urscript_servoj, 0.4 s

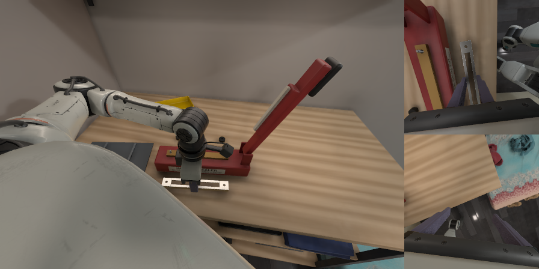R joints 114 46 -102 81 -75 97 -146, 518 -300 246, 0 0 -100, 0 -100 0, 128. L joints 62 62 -77 136 72 -90 18, 303 227 37, 0 0 -100, -81 -59 0, 30. Torso joints 348. Base. Head 40 46. Camera 132 52 518, 53 45 -72, 64 -77 0
servoj([1.9835, 0.8047, -1.7855, 1.4133, -1.3042, 1.7008, -2.5465]) # right
rq_move(0) # right
servoj([1.0777, 1.0879, -1.3521, 2.3728, 1.2592, -1.5786, 0.3206]) # left
rq_move(195) # left
set_torso([0.348])
set_base([0.000, 0.000, 0.0000])
set_head([0.6985, 0.7997])

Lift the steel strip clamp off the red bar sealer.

servoj([1.0324, 1.0825, -1.3812, 2.3465, 1.1951, -1.5387, 0.3080]) # left
rq_move(173) # left
set_base([0.000, 0.000, -0.0001])
